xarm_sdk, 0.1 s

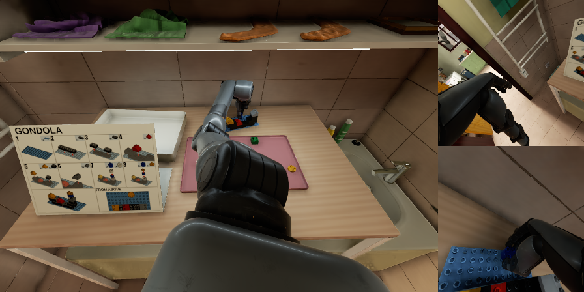R 182 -889 37, 1 0 -100, 6 -100 0, 23, tips 16 24 123, 25 64 125, 6 65 124, -13 42 57. L 552 86 348, 0 0 -100, -100 0 0, 96, tips 17 13 122, 29 -106 123, 6 -107 125, -18 -107 121. Base. Head -75 45. Camera 72 -79 595, 19 -69 -70, -96 -27 0
right.set_servo_cartesian([181.7, -889.3, 37.3, 179.8, -0.4, 3.3])
right.set_gripper_position(204)
right.move_thumb(16.0, 24.5, 123.4)
right.move_index(25.0, 63.6, 125.1)
right.move_middle(5.6, 64.5, 124.0)
right.move_ring(-13.5, 42.1, 56.8)
left.set_servo_cartesian([551.8, 86.4, 348.4, 179.9, 0.0, -90.0])
left.set_gripper_position(850)
left.move_thumb(16.9, 12.7, 122.0)
left.move_index(29.1, -106.0, 123.5)
left.move_middle(5.6, -106.9, 124.6)
left.move_ring(-18.0, -107.0, 121.0)
base.move(0.0, 0.0, 0.0)
head.move(-74.6, 44.6)

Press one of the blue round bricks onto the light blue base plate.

right.set_servo_cartesian([181.7, -889.1, 37.6, 179.8, -0.4, 3.3])
right.set_gripper_position(73)
right.move_thumb(20.7, 54.1, 113.4)
right.move_index(24.0, 46.8, 119.1)
right.move_middle(5.6, 52.8, 119.2)
right.move_ring(-13.2, 41.3, 57.3)
left.set_servo_cartesian([551.6, 86.6, 348.5, 180.0, 0.0, -90.0])
